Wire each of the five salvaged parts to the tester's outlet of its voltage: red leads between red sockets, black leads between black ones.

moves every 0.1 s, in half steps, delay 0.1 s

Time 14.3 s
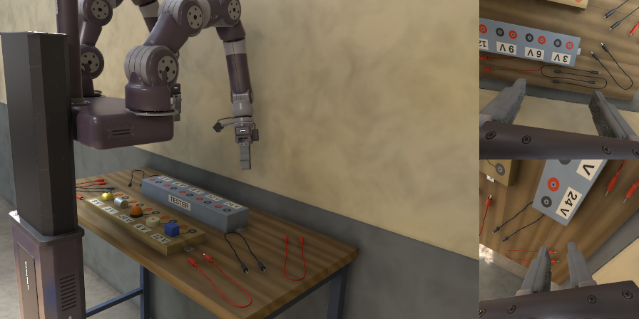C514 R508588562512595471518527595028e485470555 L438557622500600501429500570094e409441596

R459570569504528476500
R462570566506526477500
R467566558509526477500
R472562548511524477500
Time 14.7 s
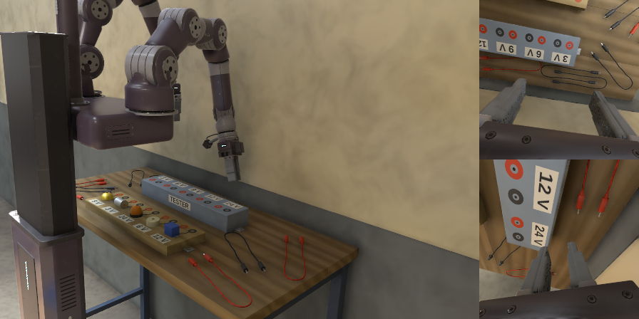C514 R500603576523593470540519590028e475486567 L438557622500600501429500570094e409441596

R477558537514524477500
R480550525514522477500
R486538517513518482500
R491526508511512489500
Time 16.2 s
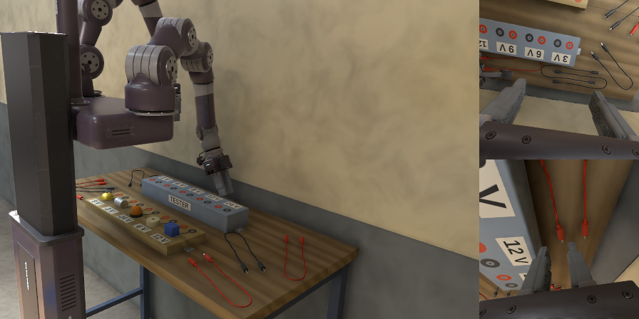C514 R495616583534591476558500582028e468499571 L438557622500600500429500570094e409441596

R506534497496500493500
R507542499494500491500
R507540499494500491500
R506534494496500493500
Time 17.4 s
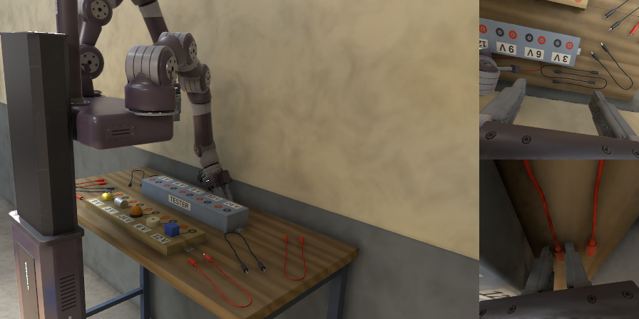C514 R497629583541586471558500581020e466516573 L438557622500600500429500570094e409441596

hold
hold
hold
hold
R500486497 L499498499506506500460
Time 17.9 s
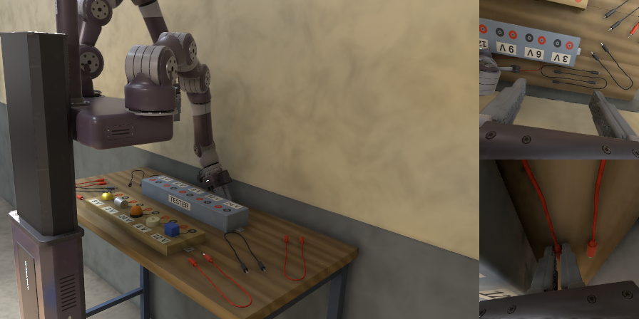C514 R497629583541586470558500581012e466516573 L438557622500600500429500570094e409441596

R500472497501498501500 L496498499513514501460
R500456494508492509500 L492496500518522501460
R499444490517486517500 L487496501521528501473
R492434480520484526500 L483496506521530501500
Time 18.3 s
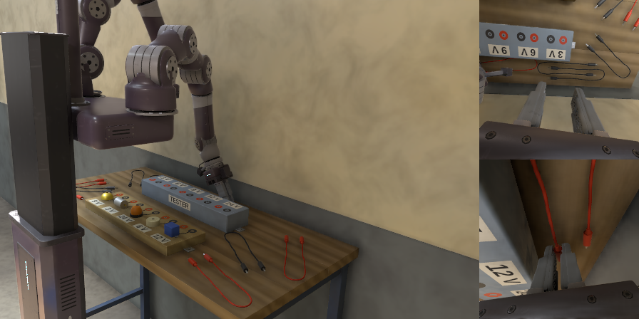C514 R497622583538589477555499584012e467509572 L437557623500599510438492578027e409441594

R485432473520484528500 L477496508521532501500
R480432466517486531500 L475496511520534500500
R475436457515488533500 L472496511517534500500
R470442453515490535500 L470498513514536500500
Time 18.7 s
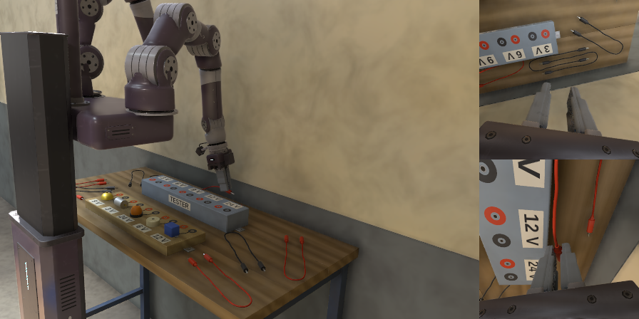C514 R493606576517598495544497590012e475483561 L431557626505597526462478590027e403440589

R468452450514492537500 L469498514513536499500
R468464448514494537500 L469502514511538497500
R465476445514494537500 L472508514510538499500
R462490442514496537500 L470514513507538499500
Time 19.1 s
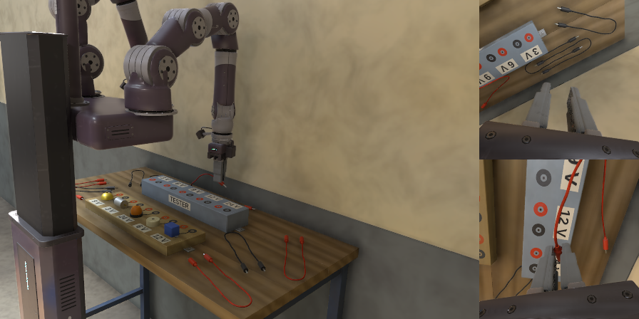C514 R486597565490599506540498592012e490471558 L424558629515594531488471595027e394443586

R461498443514496537500 L469520511504538499500
R461504443514496537500 L466528511501536499500
R461506446514498537500 L467536513499536499500
R462506448514498537500 L469544514497538497500
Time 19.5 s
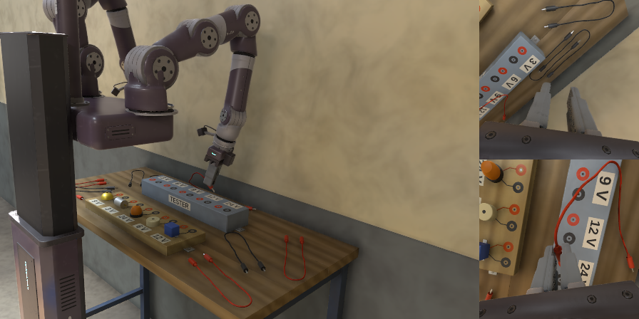C514 R478598554464592516538499592012e504476548 L418564632524593526515470594027e390448590

R463504449514498537500 L469552514496538499500
R463502452514500537500 L466556514494538500500
R463502455513500535500 L466560514493536499500
R466504460513498535500 L465564515490536499500
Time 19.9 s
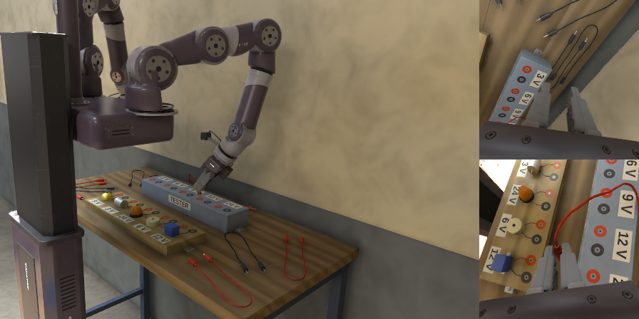C514 R470599543440576525538500592012e517487534 L411577635532594513541474587027e387458604

R472504466514498537500 L465568515489536500500
R476504473515500535500 L465572515489534500500
R480504477514500534500e517538472 L466572517487534501500e481564600
R486502486508498523500e511544472 L467570515484534501500e494534562
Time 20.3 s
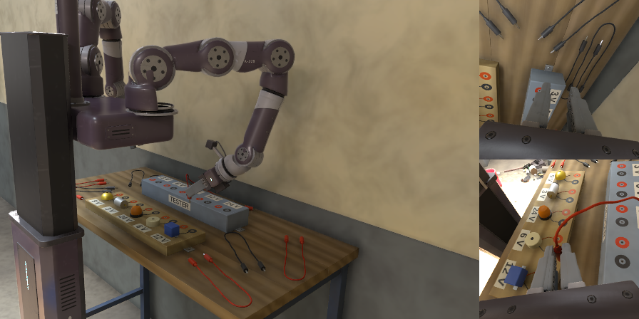C514 R466599538424557531538500592012e523497524 L405590638533594497561481577027e384468619

R492502491506500511500 L470570515484534501500
R494500494 L472568514484534501500
L476562510483532503500
R499500499500500500500e499500501 L480554508482532504500e505566559
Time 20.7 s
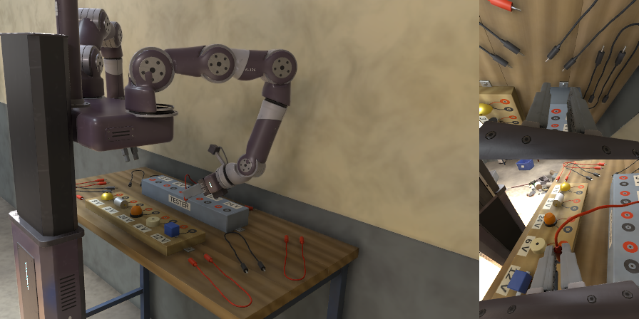C514 R464600536420550533538500592012e525503519 L398607642529592474581491559027e381487637

L483546506482532504500
L489536503484524504500
L494524500490516504500
L496510499
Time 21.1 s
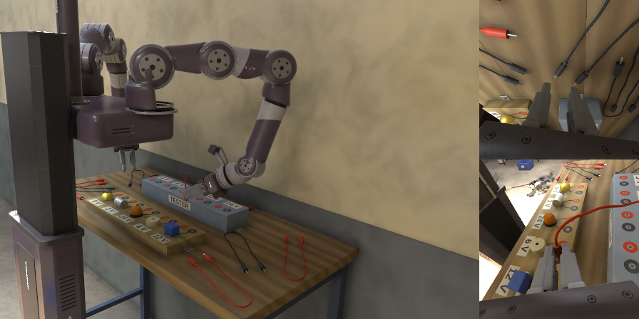C514 R464600537420550533538500592012e525504519 L396615643521589460590499544027e382497643

hold
hold
hold
hold
hold
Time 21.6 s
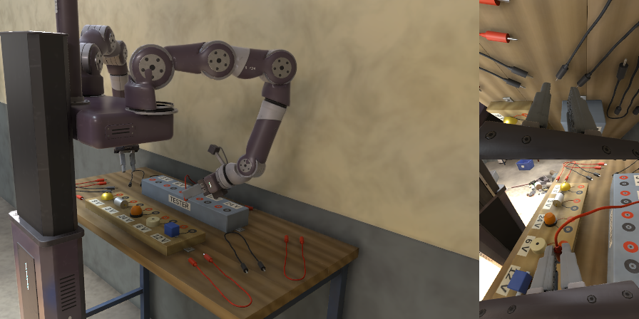C514 R464600536420550533538500592012e525504519 L395616643519589459591500543027e383499644

L500498497
L500496497
hold
hold
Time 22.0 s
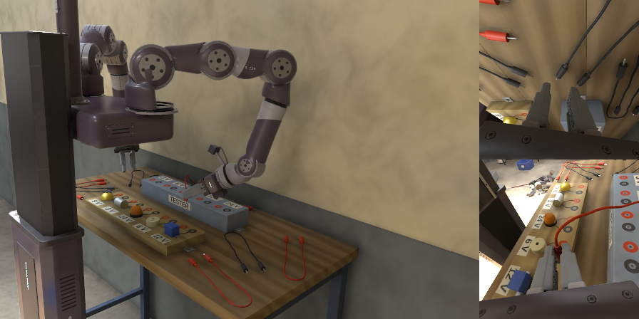C514 R465600536420550533538500592012e525504519 L395616643519589459591500543027e383499644

hold
R467498515
R435500531500498500500
R424504534
R431512529501498501500
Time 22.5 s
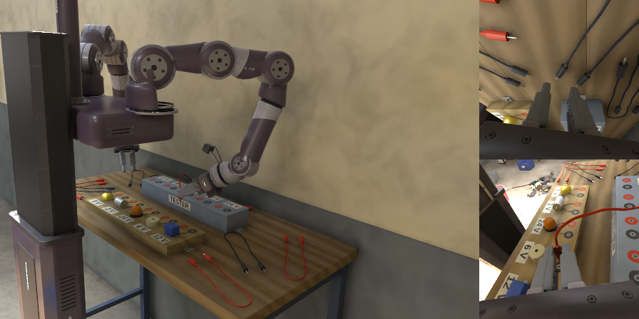C514 R456600541419550532537501593012e521506530 L395615643519589459590500543027e383499644

R456536518
R479554507
R493556499
R500548497
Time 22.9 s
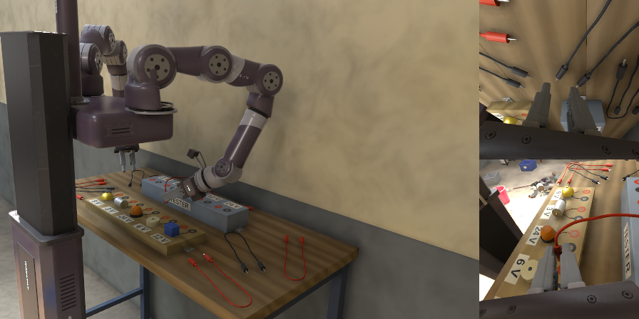C514 R448607545419549531536501593012e518515536 L395616643519589459591500543027e383499644

R500532497
R499518499
R500508500
hold
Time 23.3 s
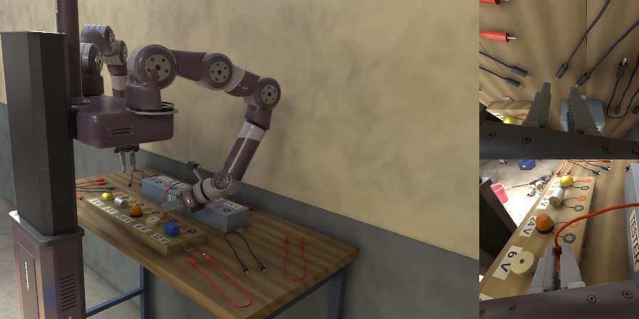C514 R448615544419549531536501593012e517522536 L395616643519589459590500543027e383499644

hold
R501496499
R501490499
R500492497
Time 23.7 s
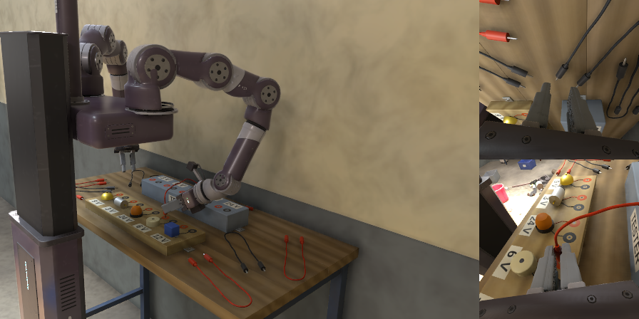C514 R448615544419549531536501593011e517522536 L395616643519589459590500543027e383499644

hold
R499504496
R500508497
hold
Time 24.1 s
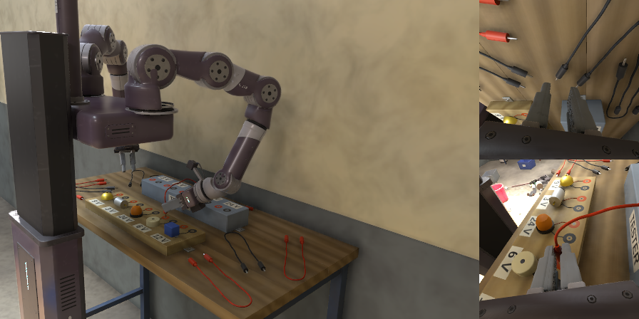C514 R448615544419549531536500593012e517522535 L395616643519589459590500543027e383499644

hold
hold
R501508499 L504516496489502494500
R500516497 L507534493477502489500
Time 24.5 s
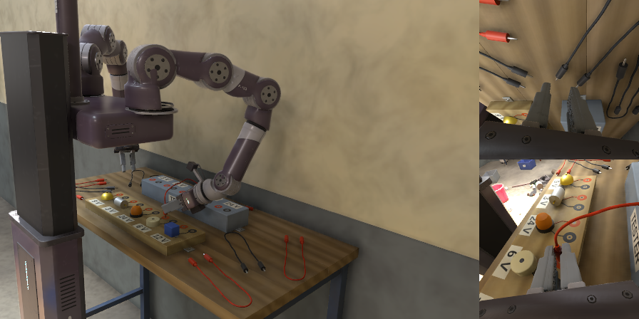C514 R448616544419549531536500593012e517523535 L396617643520587456591500542027e382502644

R501520499 L506542494472502486500
R501520499 L506540494472502486500
R500518497 L504534493475500489500
R500512497 L504524493483500491500
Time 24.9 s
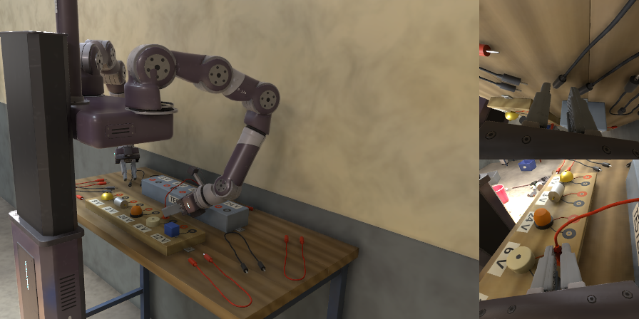C514 R448618544418548532536501593012e517526535 L397625642527575440591500541027e381518645

R501512499 L503516494492500494500
L501512496499498499473
R501510499
R501506499
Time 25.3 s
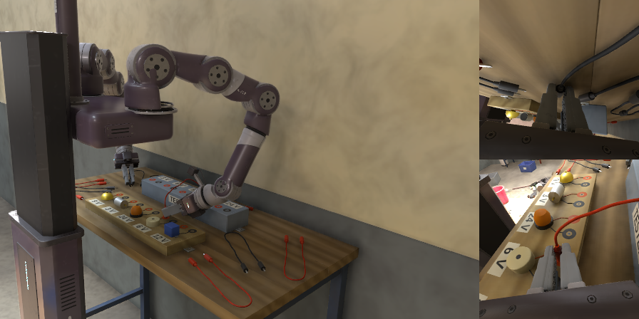C514 R448618544418547532537500593012e517526534 L397628641530571436591500542012e379528644

hold
hold
R501502499499500496510 L503490497
R501500499 L503476497503500500500
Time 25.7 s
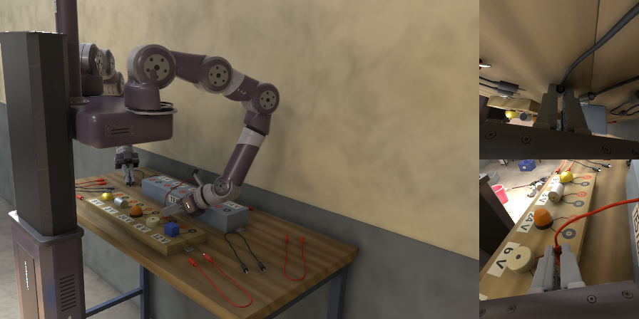C514 R448618544418548532537500593013e517526535 L397628642529571436591500541012e379528644

L504458496513500507500
R499496496 L509444489523498514500
R509490492 L514432480530496518500
R521480487500500500506 L521426473531496520500
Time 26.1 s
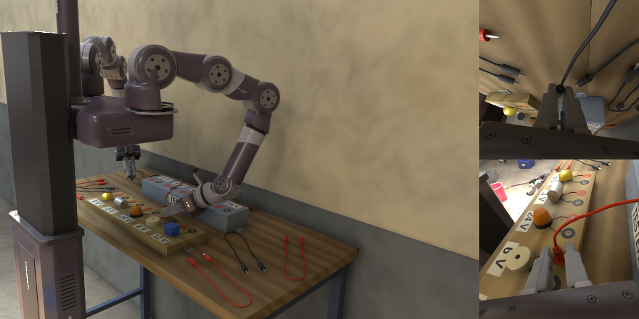C514 R448618544419549532537500593022e517525535 L399619640525580445590501543012e382513645

R533464485 L530424465531496520500
R537454483 L538426459531496520500
R528454483499500499500 L543432455531496520500
R517454486497500494500 L543438452531496520500
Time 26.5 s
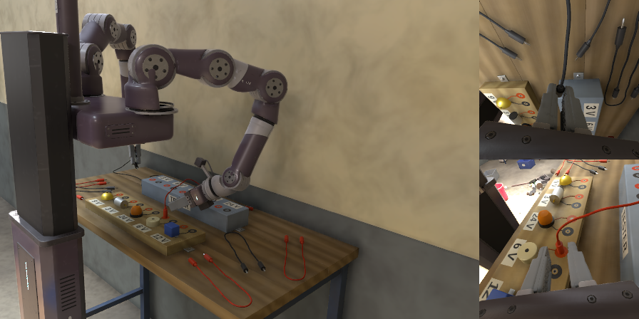C514 R456609541420550532537500593028e521514528 L407602632512595470588504547012e396479635

R520442483494500486500 L543446452531496520500
R530430476492500477500 L544456451530496518500
R538424470489498475500 L545468452531496517500
R543424466487498473500 L544480453532496518500
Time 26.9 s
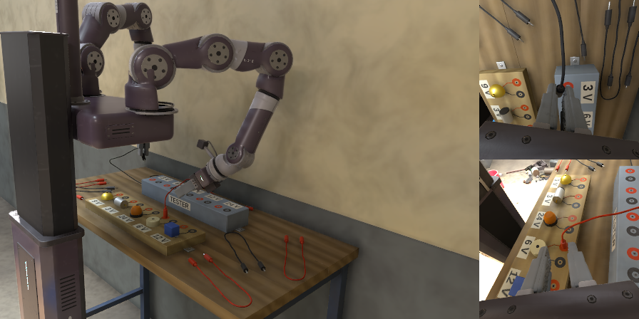C514 R461597537427561529537500593028e522499526 L416593623499600491586505550012e409468623

R544434465487500473500 L543490455531496520500
R543446466487500473500 L543498455531496520500e602508413
R537464472487498473500 L543502455532496518500
R527478476489498475500 L543502455532496519500
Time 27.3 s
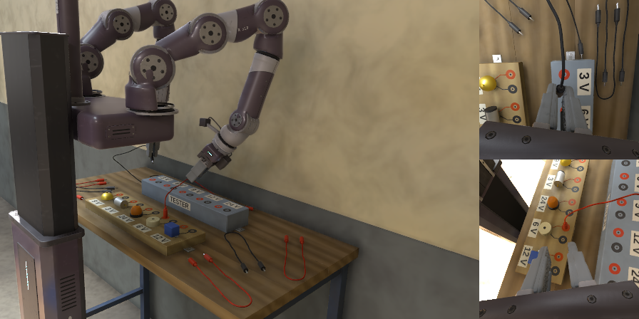C514 R472583529443580522537501593028e515469518 L427591612483597518583505555012e437466602

R517488483492500480500 L540504458532496519500
R510496490494500486500 L535506462531496520500
R504500496 L531504466531496520500
Re487496501 L526504472531496517500
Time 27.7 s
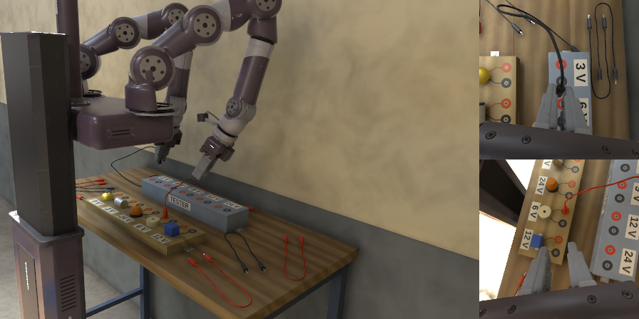C514 R475582527453586518537501593028e512464518 L434592604470588537582504557012e449471585

R497498500e489496503 L520504477531494517500
R497498500499500499500e493498501 L514504483531494517500
Re496498501 L506502489521496513500
L503502494510498507500
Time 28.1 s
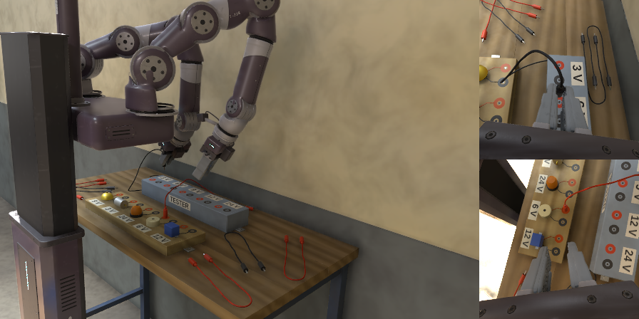C514 R475582527453586518537501593028e511464518 L439593599457572554579501561012e456482569

L500502497
hold
hold
L497498500
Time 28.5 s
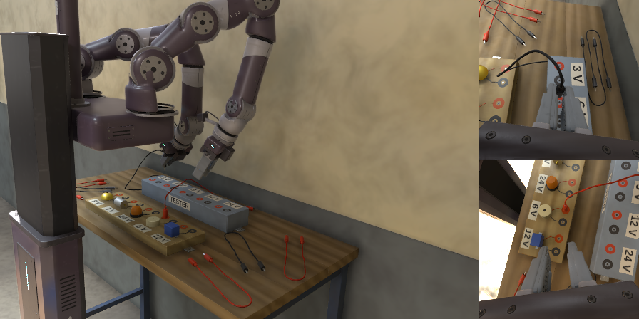C514 R475582527453586518537501593028e510463518 L439593599456570556579501561012e457484566

hold
hold
R497500503 L496500501
R496500504
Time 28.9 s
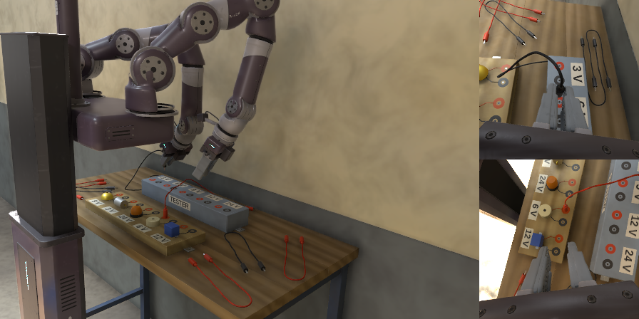C514 R475582527453586518537501593028e510463518 L439593599456570556579501561012e456484567

L496498501
hold
hold
hold
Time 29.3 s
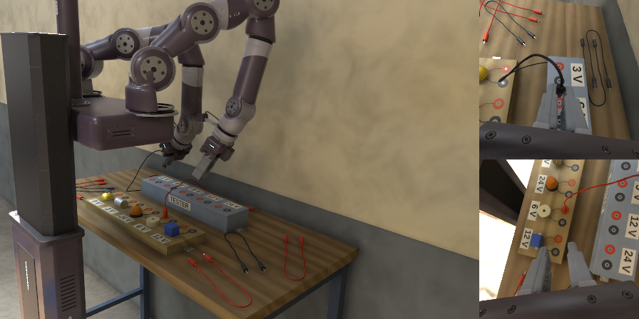C514 R475582527453586518537501593028e510464519 L439593599456570556579501561012e456484567

hold
L496500504
L483500523
L470500541499500501500
L466504545
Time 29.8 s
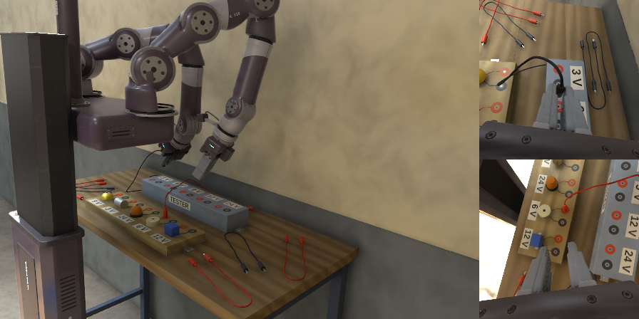C514 R475582527453586518537501593028e510464519 L437593602455570556579501562012e456484569

L469514542499502501500
L477534528
L489552511500500500500
L496554501
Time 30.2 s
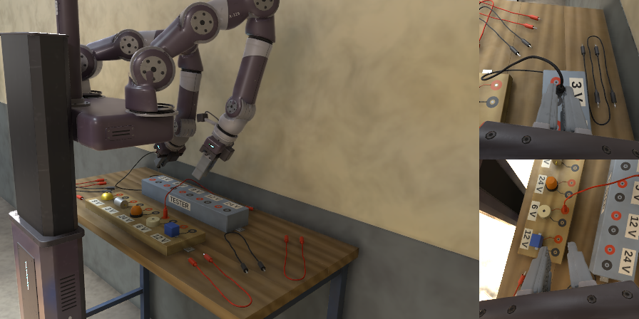C514 R475582527453586518537501593028e510464519 L432601610454570555579503561012e457491578

L499546499
L499532499
L497520500
hold
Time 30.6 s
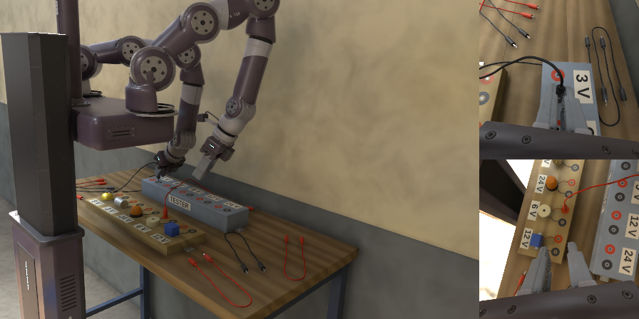C514 R475582527453586518537501593028e510464519 L432608610455570555579503561012e459499578

hold
hold
hold
L497508500
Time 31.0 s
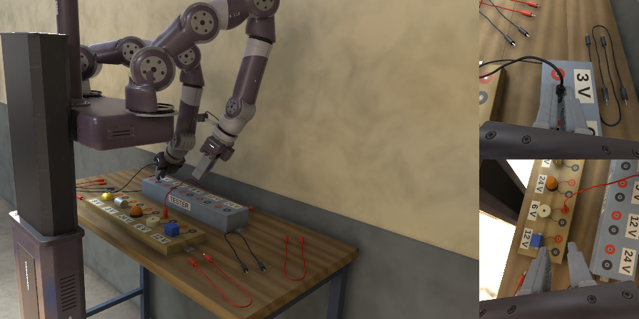C514 R475582527453586518537501593028e510464519 L432609610455570555579503561012e459499578

L497516500
L497520500
L497522500
L497522500
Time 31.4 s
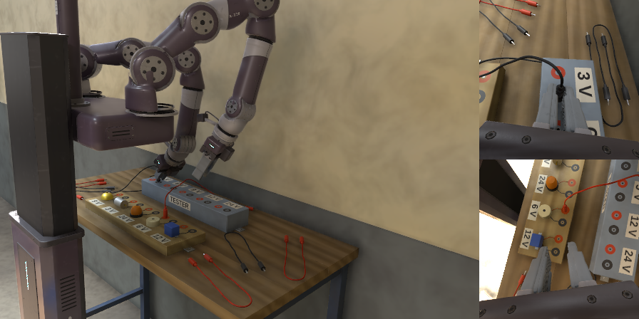C514 R475582527453586518537501593028e510464519 L432612610454569556579502561012e459503578

hold
L497514500
hold
L497510500
L497506500
hold
